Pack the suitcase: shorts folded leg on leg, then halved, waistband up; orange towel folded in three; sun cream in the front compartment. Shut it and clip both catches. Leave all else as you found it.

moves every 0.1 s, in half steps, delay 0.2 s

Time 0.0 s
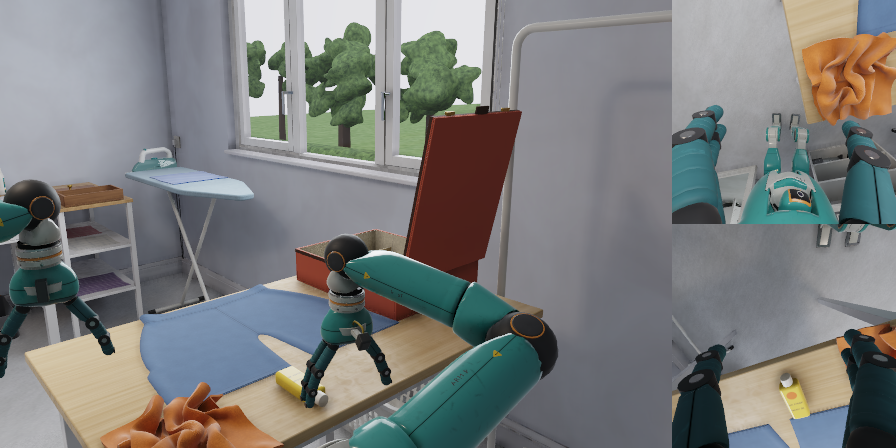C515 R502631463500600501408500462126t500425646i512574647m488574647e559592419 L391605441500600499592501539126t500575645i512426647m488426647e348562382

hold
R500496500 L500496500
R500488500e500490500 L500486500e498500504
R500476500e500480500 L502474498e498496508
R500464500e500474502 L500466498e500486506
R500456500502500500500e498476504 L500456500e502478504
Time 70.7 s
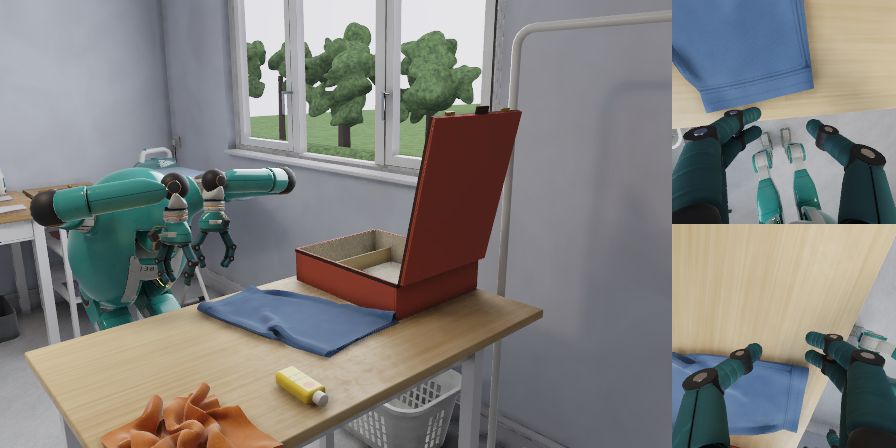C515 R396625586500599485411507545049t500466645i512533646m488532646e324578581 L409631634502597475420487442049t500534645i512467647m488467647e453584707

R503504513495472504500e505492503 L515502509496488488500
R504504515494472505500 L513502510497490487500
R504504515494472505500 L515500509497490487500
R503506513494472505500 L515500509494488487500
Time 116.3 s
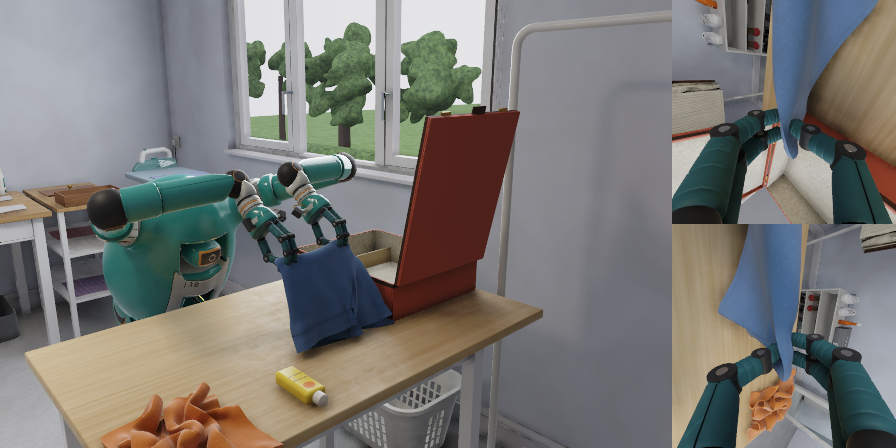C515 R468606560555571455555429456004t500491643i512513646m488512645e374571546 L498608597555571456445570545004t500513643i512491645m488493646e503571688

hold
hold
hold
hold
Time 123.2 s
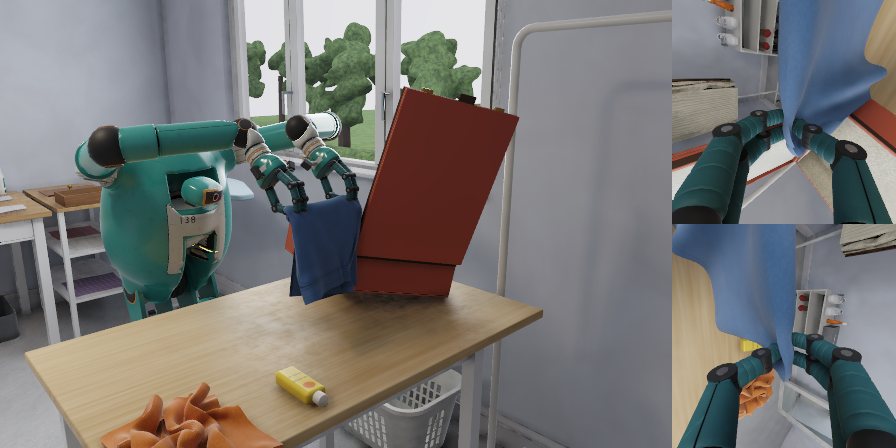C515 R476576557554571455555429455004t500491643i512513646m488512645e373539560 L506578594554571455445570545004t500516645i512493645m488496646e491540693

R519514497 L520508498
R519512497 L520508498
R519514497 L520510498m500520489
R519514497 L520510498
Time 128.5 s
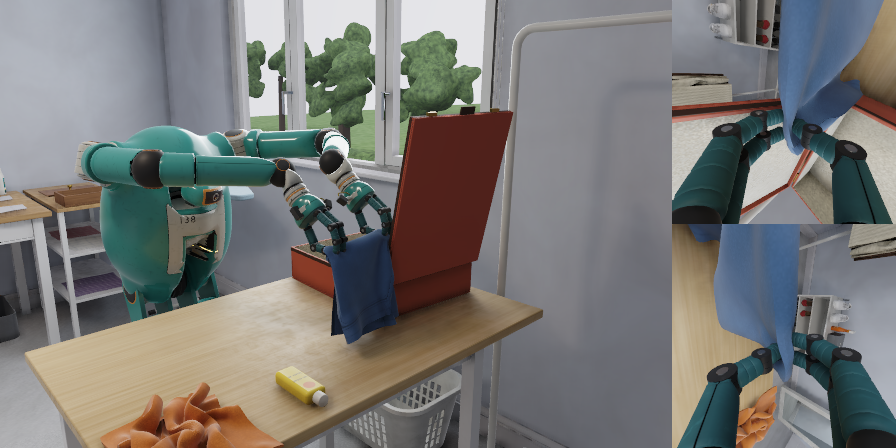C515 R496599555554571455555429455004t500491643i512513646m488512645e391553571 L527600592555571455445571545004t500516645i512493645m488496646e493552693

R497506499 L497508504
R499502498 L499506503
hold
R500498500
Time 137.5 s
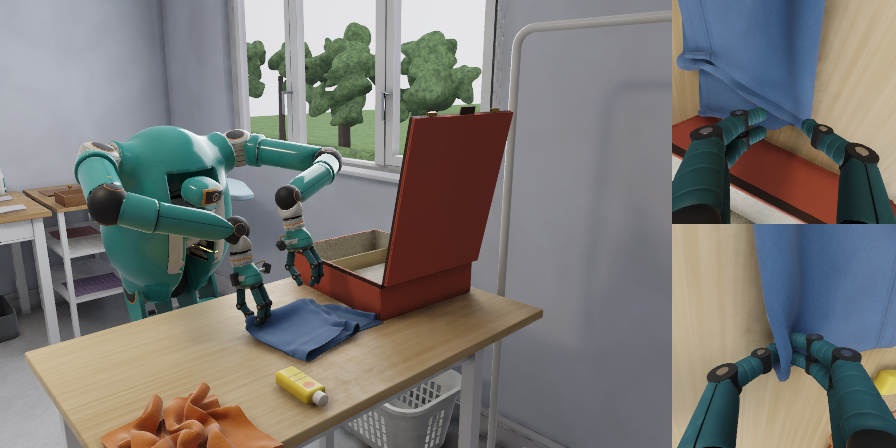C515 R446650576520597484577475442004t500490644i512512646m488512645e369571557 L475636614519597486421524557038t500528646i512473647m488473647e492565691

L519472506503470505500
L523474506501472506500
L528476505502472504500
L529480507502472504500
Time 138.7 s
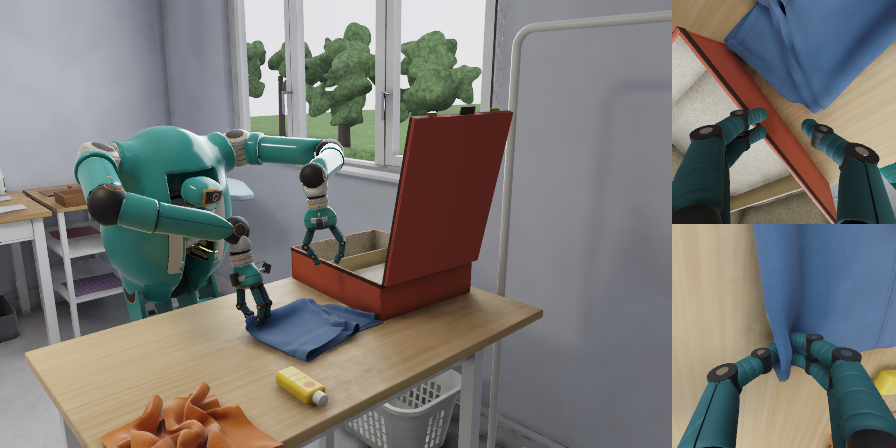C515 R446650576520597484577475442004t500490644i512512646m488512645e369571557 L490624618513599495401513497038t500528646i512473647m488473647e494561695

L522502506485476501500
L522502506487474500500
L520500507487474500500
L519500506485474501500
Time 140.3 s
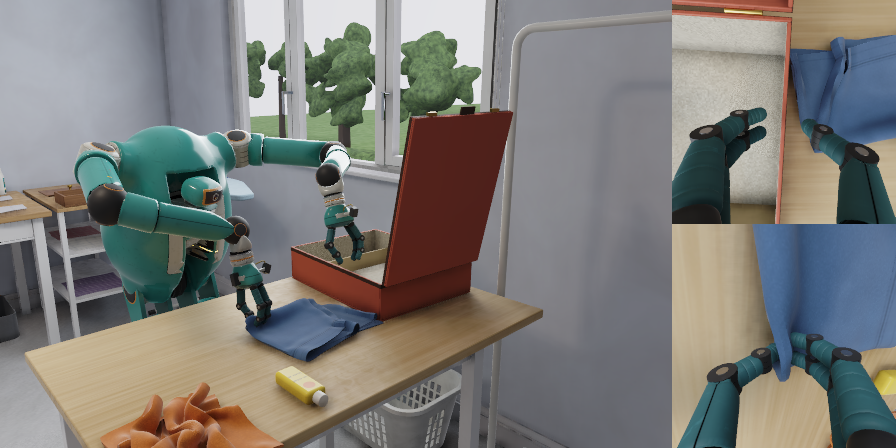C515 R446650575520597484577474442004t500490644i512512646m488512645e369571557 L504624621521594473420500440038t500528646i512473647m488473647e496564712

L501524502504500503500
L500528500504500503500
L500530500504500503500
L500532500504500503500
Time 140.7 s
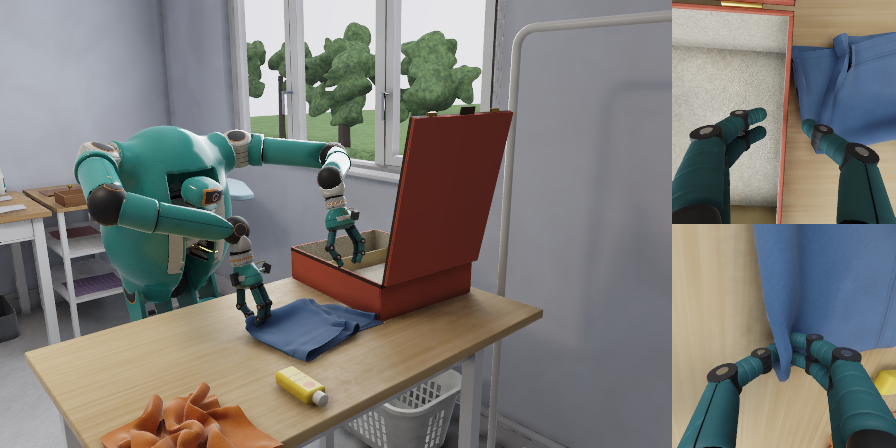C515 R446650576520597484577475442004t500490644i512512646m488512645e369571557 L504628621519595475420500440038t500528646i512473647m488473647e496567711

L503532501504498503500
L503530501504498503500
L500526500504500503500
L500524500504500503500
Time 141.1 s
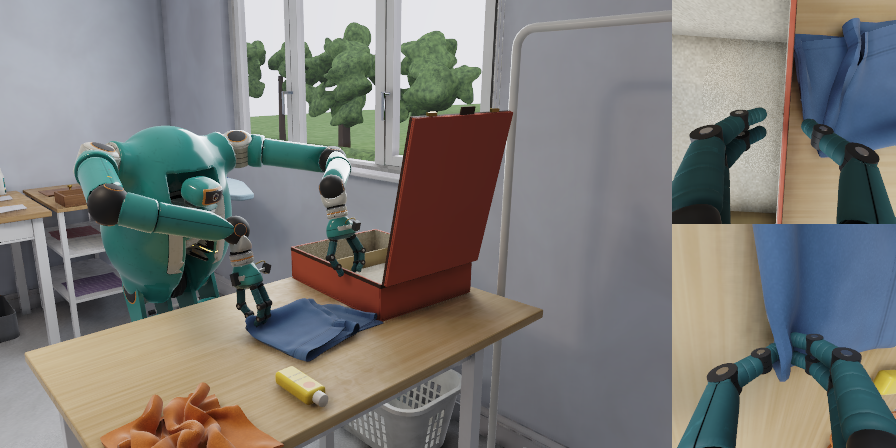C515 R446650576520597484577475442004t500490644i512512646m488512645e369571557 L504635621517596477421500439038t500528646i512473647m488473647e495570709

L500518500
L500512500501500502500
L500506500
hold
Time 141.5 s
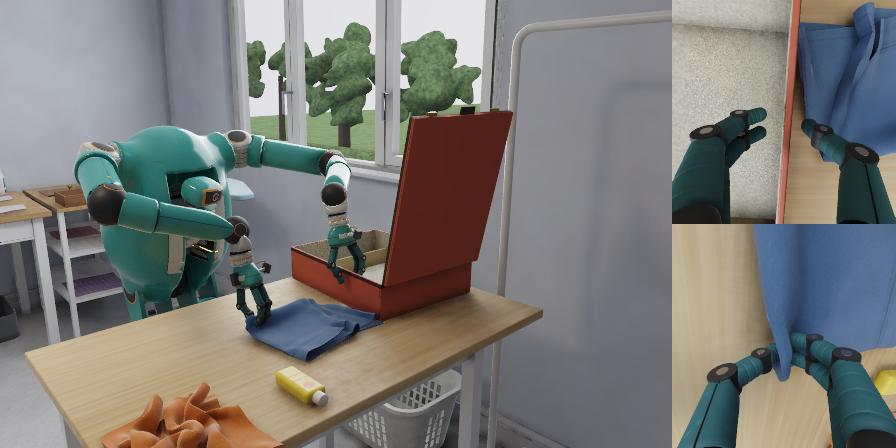C515 R446650576520597484577474442004t500490644i512512646m488512645e369571557 L504640622515597479421500439038t500528646i512473647m488473647e495572708

hold
Lt500495500i500504500m500504500
Li500505500m500505500
Lt500495500i500505500m500505500
Lt500495500i500505500m500505500
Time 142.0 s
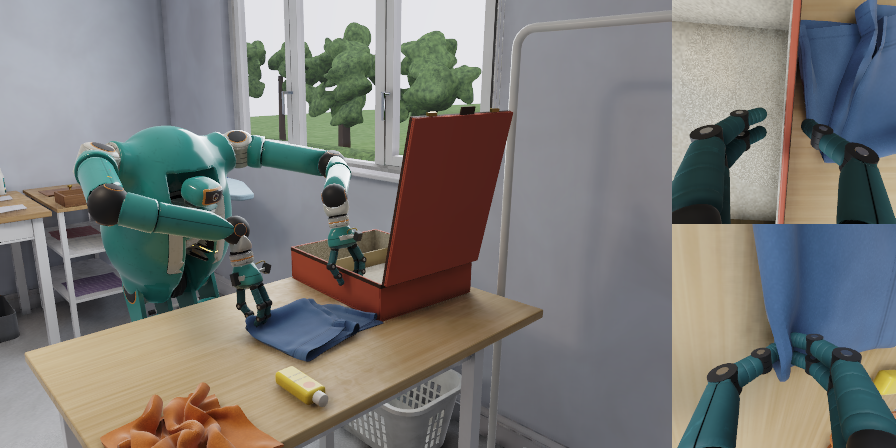C515 R446650576520597484577474442004t500490644i512512646m488512645e369571557 L504640621515597479420500439032t500525646i512476647m488475647e495572708

Lt500495500i500505500m500505500
Lt500495500i500505500m500505500
Lt500495500i500505500m500505500
Lt500495500i500505500m500505500
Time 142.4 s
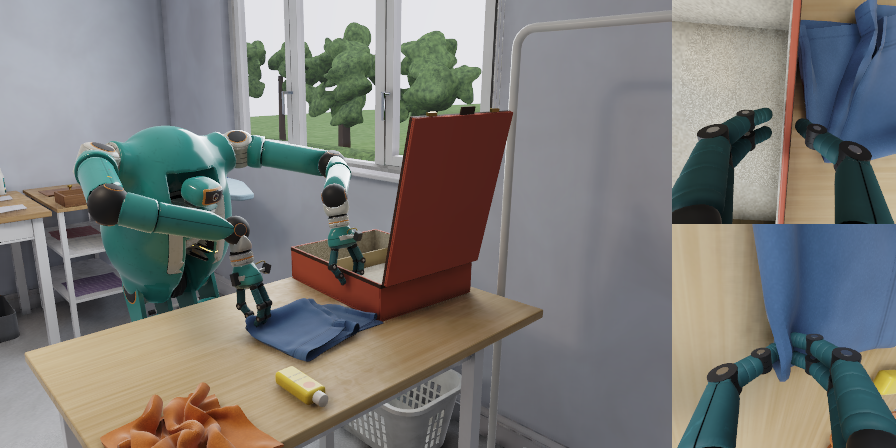C515 R446650576520597484577475442004t500490644i512512646m488512645e369571557 L504640621515597479420500439022t500520646i512481647m488480647e495572708

Lt500495500i500505500m500505500
Lt500495500i500505500m500505500
Lt500495500i500505500m500505500
Lt500500499i500505500m500505500
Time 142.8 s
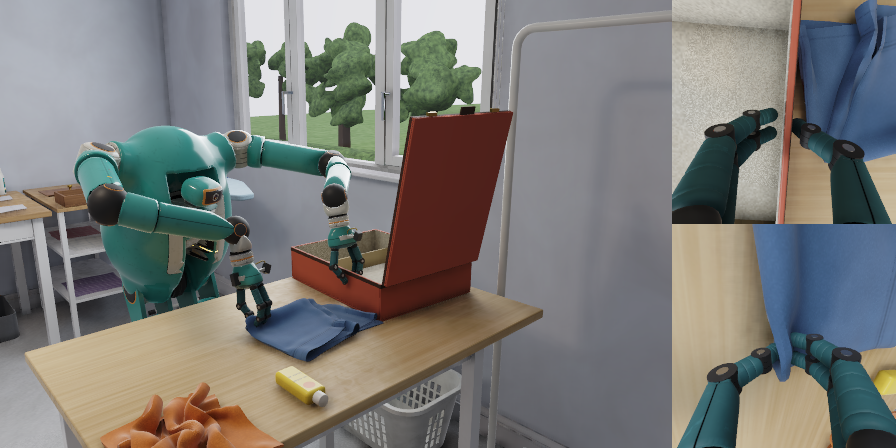C515 R446650576520597484577475442004t500490644i512512646m488512645e369571557 L504640621515597479420500439010t500514646i512487647m488486647e495572708

Lt500501499i500505500m500505500
Li500505500m500505500
Lt500499500i500501500m500501500
Lt500488495i500507496m500507496
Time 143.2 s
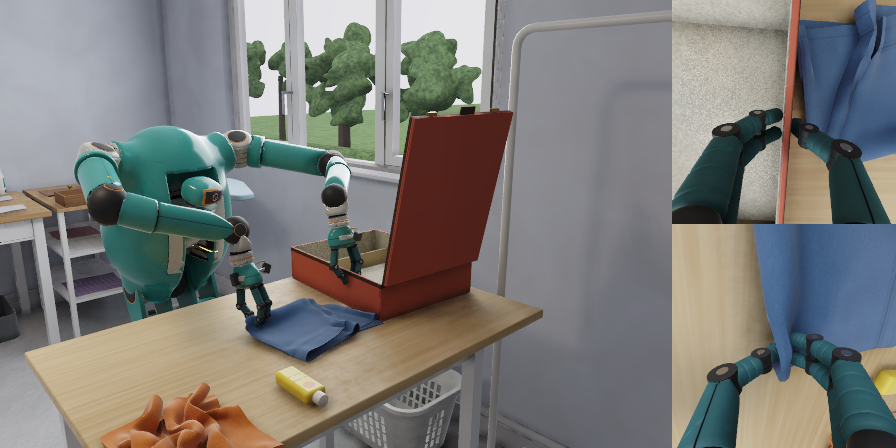C515 R446650576520597484577475442004t500490644i512512646m488512645e369571557 L504640621515597479420500439005t500514645i512492647m488492647e495572708

Lt500478489i500514492m500514492
Lt500472484i500520489m500519489
Lt500474485
hold
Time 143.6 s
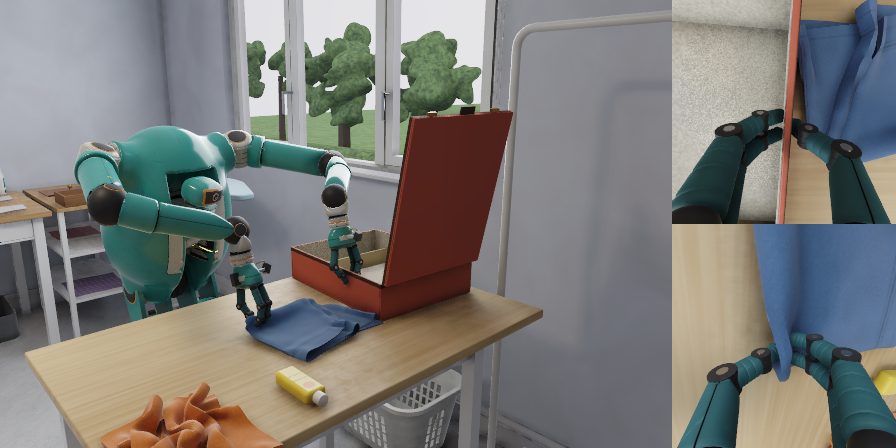C515 R446651575520597484577475442004t500490644i512512646m488512645e369571557 L504640621515597479420500439000t500511644i512494646m488494646e495572708

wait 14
L501496502
L501494502
L501490502
L501488502
L500486500
L500484500
L500484500
L500484500
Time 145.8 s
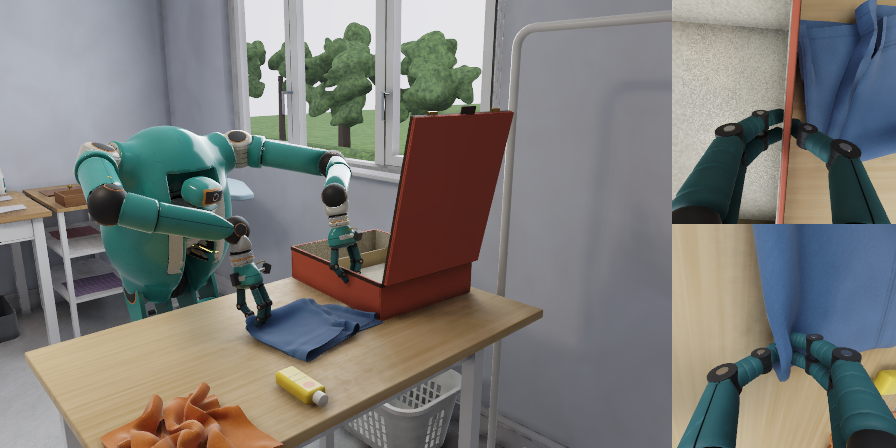C515 R446650575520597484577474442004t500490644i512512646m488512645e369571557 L505639622515597480421500439000t500511644i512494646m488494646e495571708

L500486500
L499486498
L497482499
hold
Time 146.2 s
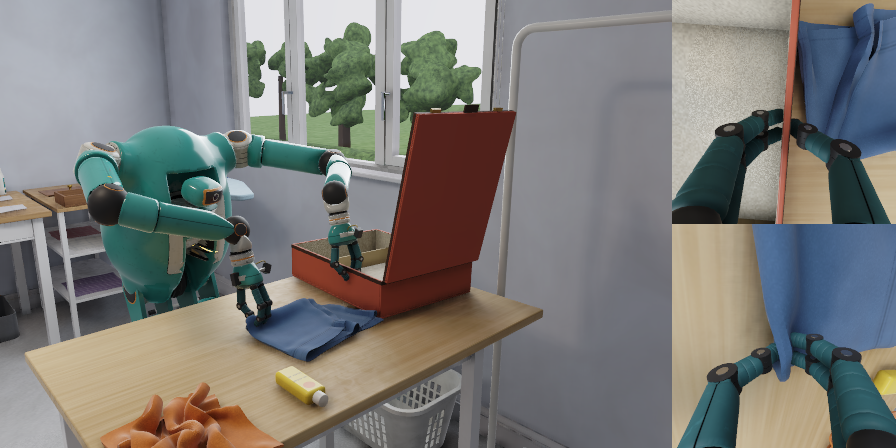C515 R446650575520597484577474442004t500490644i512512646m488512645e369571557 L505638622515597480421500439000t500511644i512494646m488494646e495571708

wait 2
L499494498500500500500
L502494499500498500500
L506492499
L508492498
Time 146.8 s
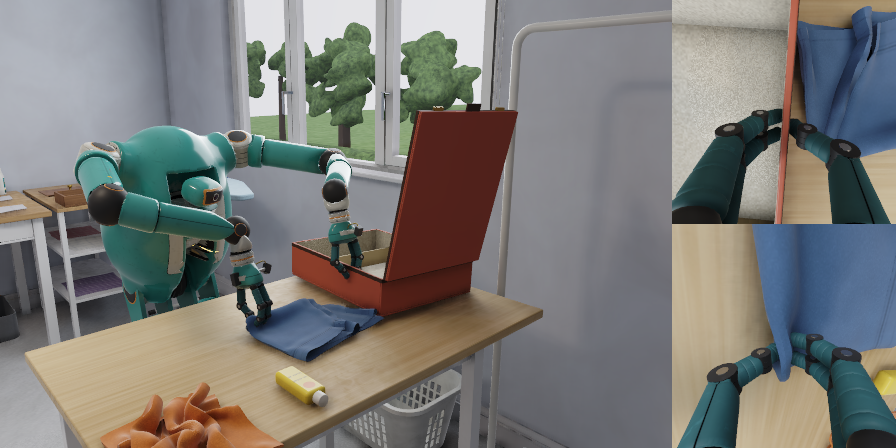C515 R446650575520597484577474442004t500490644i512512646m488512645e369571557 L505637622515597480421500439000t500511644i512494646m488493646e495570708

L511494499499498498500
L512494501
L513494502500496500500
L514494504
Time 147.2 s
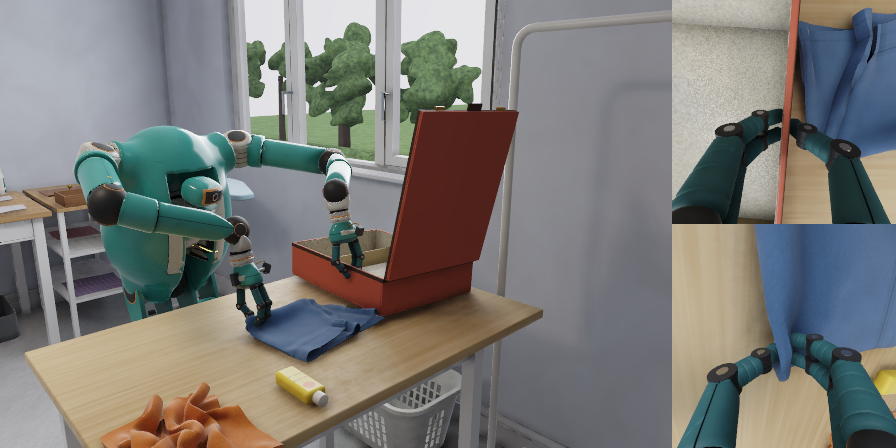C515 R446650575520597484577474442004t500490644i512512646m488512645e369571557 L506636621516597480421500438000t500511644i512494646m488494646e495570708

R500500500501500502500 L515498506
L515498508502496499500
L515498508
L517496507i500517491m500517492
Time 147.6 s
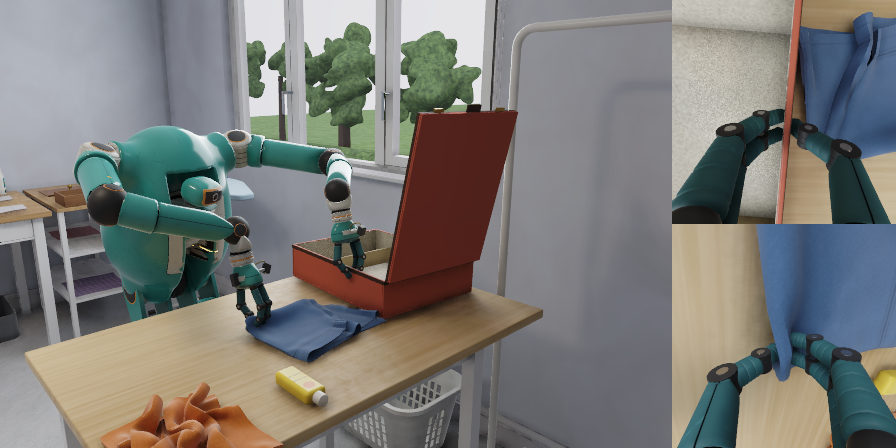C515 R446650575520597485577475441004t500490644i512512646m488512645e369571557 L507636621515597480422499437000t500512645i512495646m488495645e495570707

L517496507499496498500
L517496507
hold
L511496508502498499500
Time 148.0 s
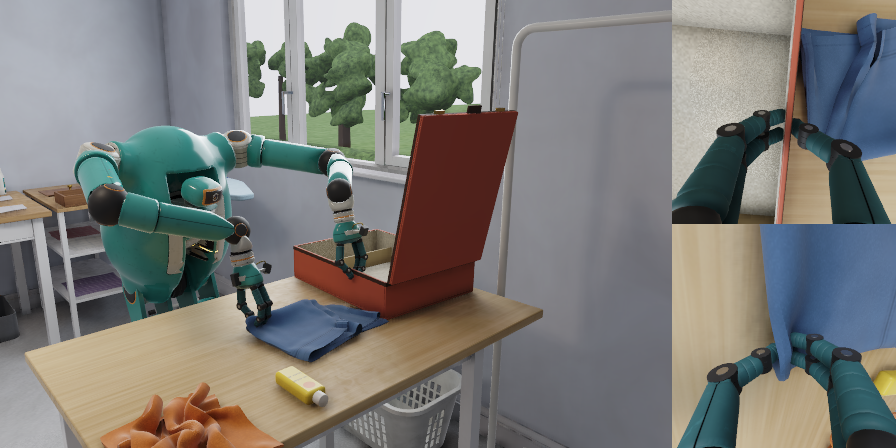C515 R446650575520597485577475441004t500490644i512513646m488512645e370571557 L509636621516597480423499436000t500513645i512496645m488495645e495570707

hold
hold
L511498508
L508502507
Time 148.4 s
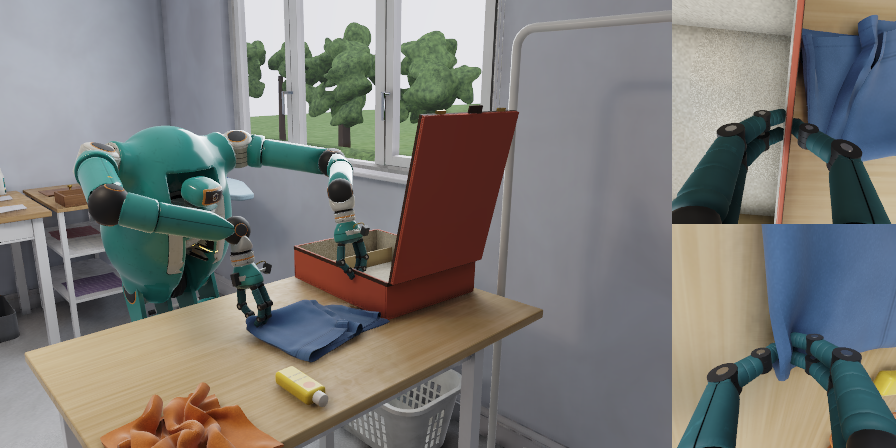C515 R446650575520597485577475441004t500490644i512513646m488512645e370571557 L509636621516597480423499436000t500513645i512496645m488495645e495570707

L508504507
L508506507
L508504507
L508506507
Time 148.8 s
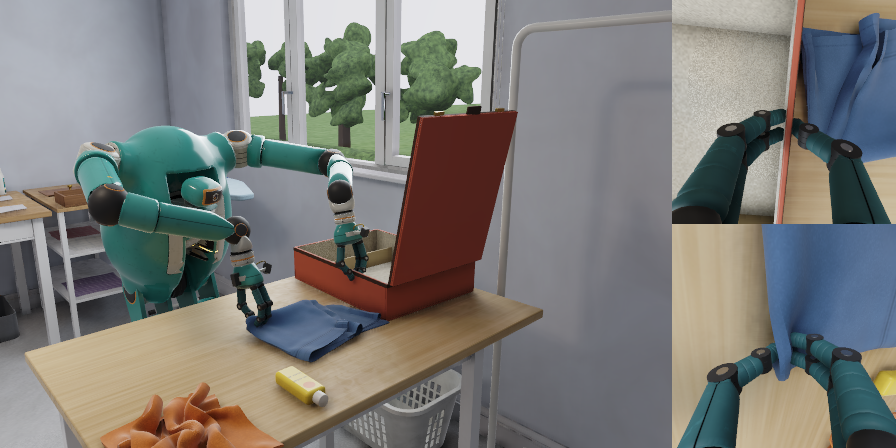C515 R446650575520597485577475441004t500490644i512513646m488512645e370571558 L509638621516597480423499436000t500513645i512496645m488495645e495571707

L507508505t500472484i500515491m500516491
L507512505
L506514506
L506516506
hold
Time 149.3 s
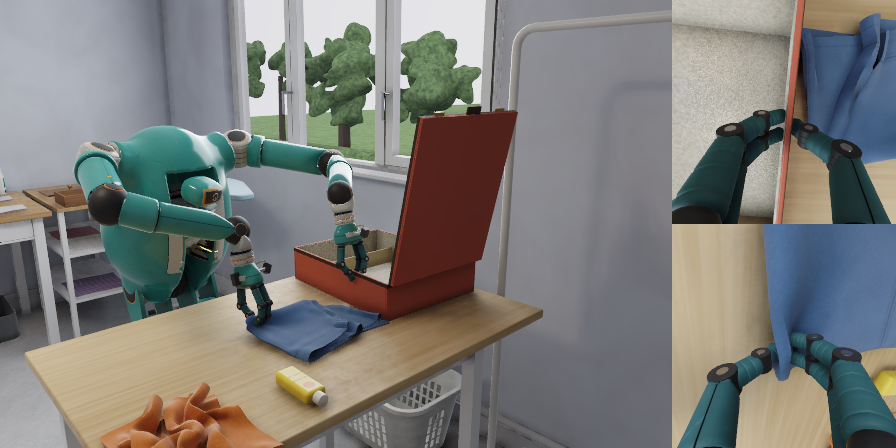C515 R446650576520597485577475442005t500490644i512513646m488512645e370571558 L509638621516597479423499436000t500512645i512496645m488495645e495571707

L506516506
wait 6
L500494500500500500500
hold
hold
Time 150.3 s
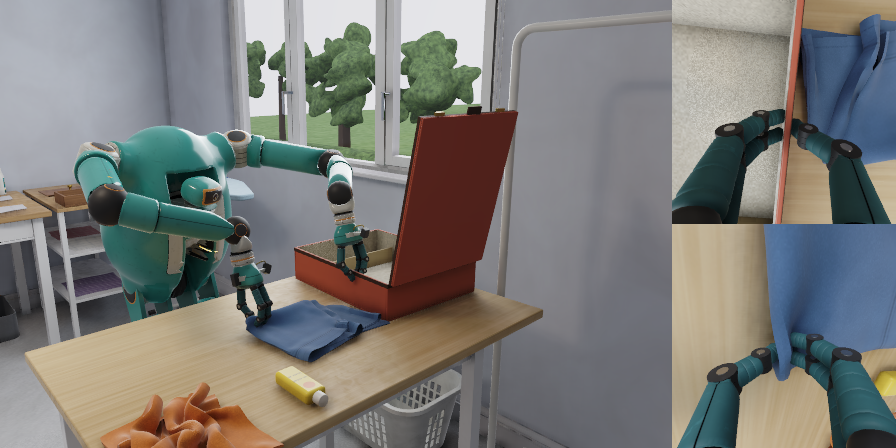C515 R446651576520597485577475441005t500490644i512513646m488512645e370571558 L509638620516597479423499436000t500512645i512495645m488494645e495571706

hold
hold
L498494501500500500500
hold
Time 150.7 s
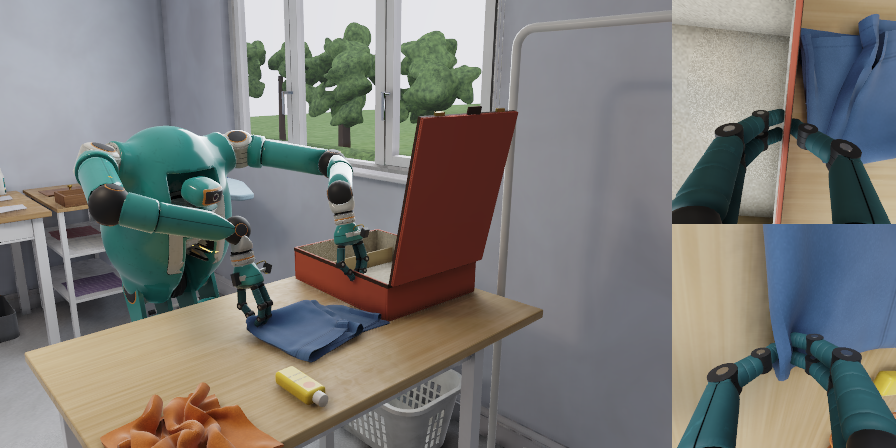C515 R447650575520597485577475442004t500490644i512513646m488512645e370571557 L509638620516597480423499436000t500511645i512495645m488494645e495571706

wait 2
L500500500t500482490i500511495m500512494
Lt500496498i500503499m500503499
Lt500501500i500499500m500499500
Lt500502500i500498500m500498500
Lt500503500i500497500m500497500
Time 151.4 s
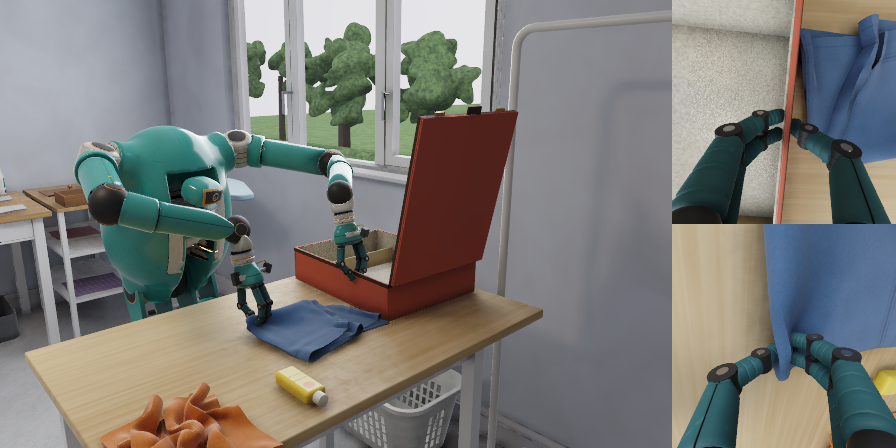C515 R447650576520597485577475442004t500490644i512513646m488512645e370571558 L509637620516597479423499436003t500514645i512493646m488492646e495571706

L498502501t500505500i500493500m500493500
Lt500507500i500490500m500491500
Lt500504501m500492501
Lt500502500i500494501
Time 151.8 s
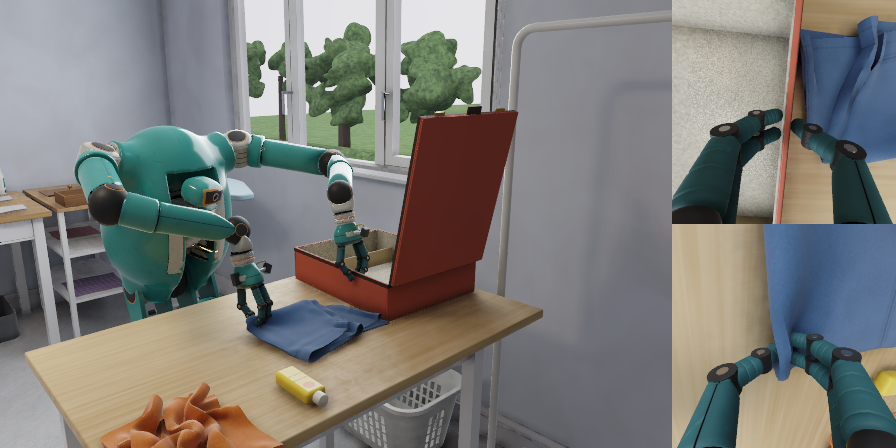C515 R447650576520597485577475441004t500490644i512513646m488512645e370571558 L509637620516597479423499436017t500519645i512486646m488485646e495571706

Lm500497501
hold
hold
hold
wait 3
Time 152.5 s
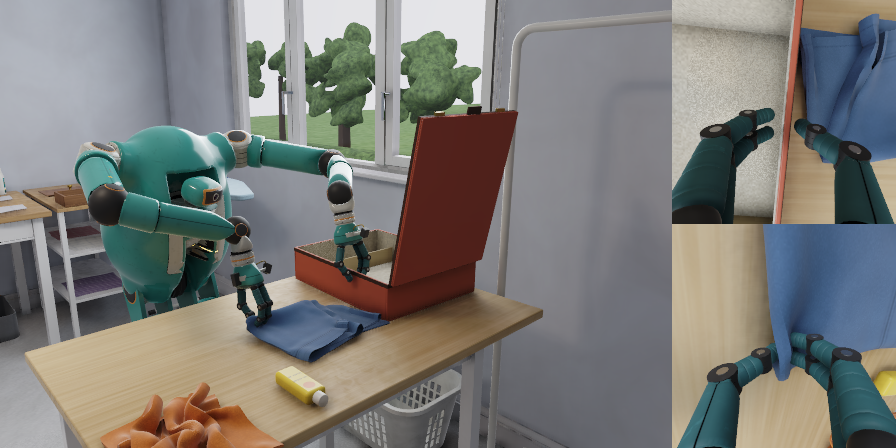C515 R447650576520597485577475442004t500490644i512513646m488512645e370571558 L509638620516597480423499436021t500520645i512482647m488481647e495571706

L507512496
L514524492501498497500
L521522484498500496500
L522510474495502496500
L523506472495502496500
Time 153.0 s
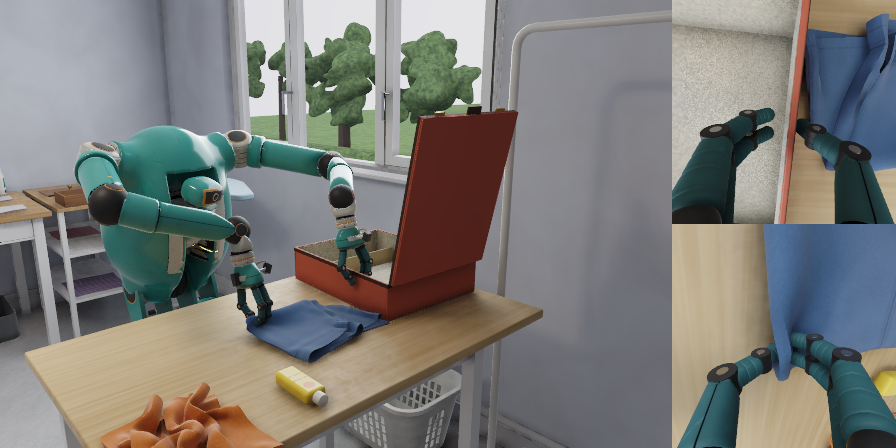C515 R447651576520597485577475441004t500490644i512513646m488512645e370571558 L512641618517596479423500436021t500520645i512482647m488481647e494573704

L522506470495502496500
L523506472497502495500
L522504470495502496500
L524504469495502496500
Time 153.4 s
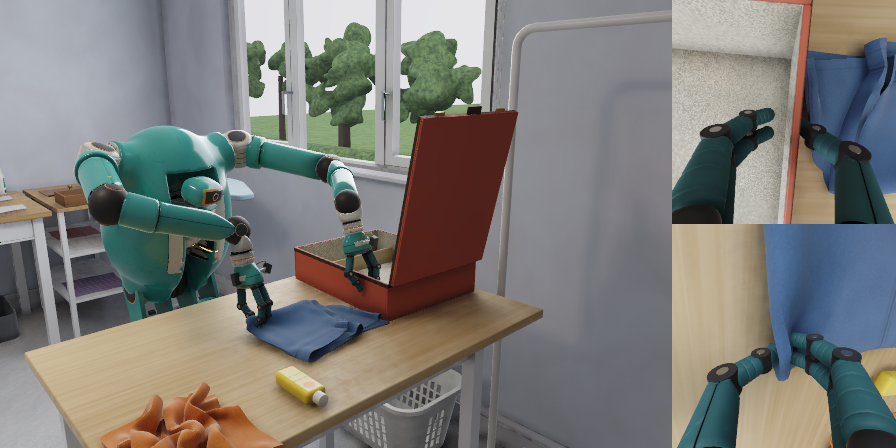C515 R447650576520597485577475441004t500490644i512513646m488512645e370571558 L517643612520595476422500437022t500520645i512482647m488481647e493574699

L523506472495502496500
L521506475495500496500
L518504479497500495500
L516502483498502496500
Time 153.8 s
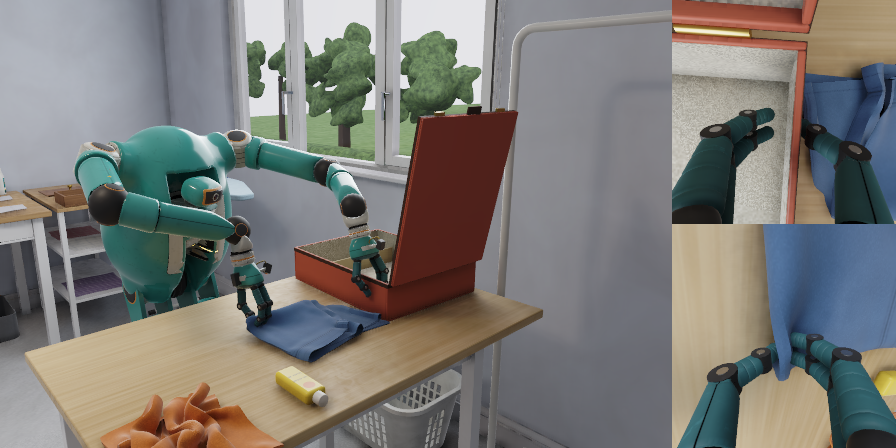C515 R446650576520597485577475441004t500490644i512513646m488512645e370571558 L522644606522594473422500438022t500521645i512482647m488481647e491576693

L509502488
Lt500499500
L502500499499500498500
hold
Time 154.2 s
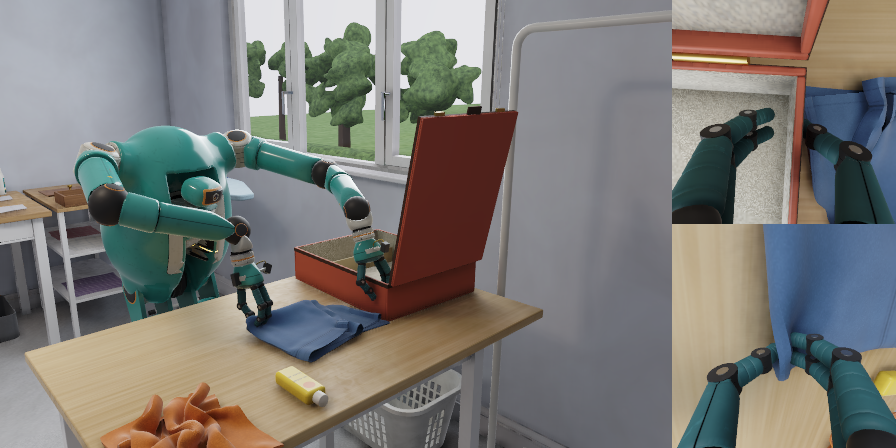C515 R447650576520597485577475442004t500490644i512513646m488512645e370571558 L524645603523593472421501439022t500521645i512482647m488481647e490576690

Lt500498500
Lt500499500i500504500m500504500
Lt500501500i500505500m500505500
Lt500501500i500505500m500505500
Li500505500m500505500
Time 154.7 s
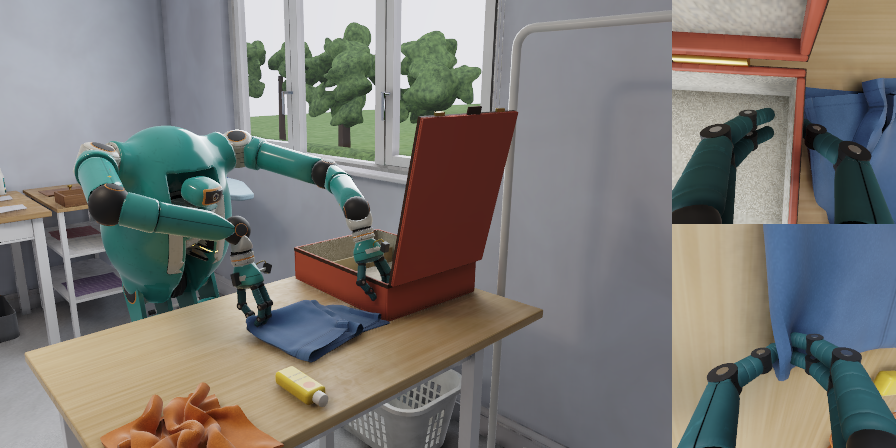C515 R446650576520597485577475442004t500490644i512513646m488512645e370571558 L524645603523593472421501439021t500521646i512483647m488483647e490576690

Lt500499500i500505500m500505500
Lt500499500i500505500m500505500
Li500505500m500505500
Li500506500m500506500
